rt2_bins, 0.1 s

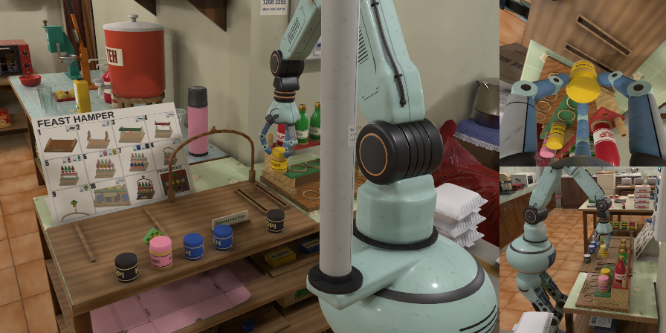R 425 -79 181, 0 1 -100, 100 -3 0, 45, tips 0 -30 147, 27 15 146, -26 15 147. Base. Camera -491 666 634, 75 -52 -40, -56 -83 3

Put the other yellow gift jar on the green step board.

0 131 109 129 129 129 128 202 128 128 128 128 128 128 128 128 128 128 128 128
